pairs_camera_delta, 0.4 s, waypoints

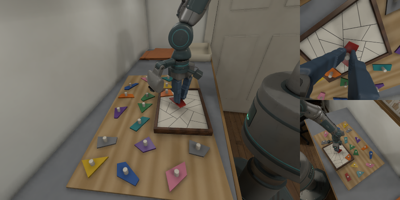R 117 -3 578, 8 81 58, -81 39 -43, 12. Base. Camera 428, -8 -80 -59

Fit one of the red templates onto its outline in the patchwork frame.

position x=+40 y=+44 z=-67 rotation rx=-4.0 ry=-30.9 rz=-22.1 grip=-4 | base forward=+1 left=-1 turn_left=+0.0
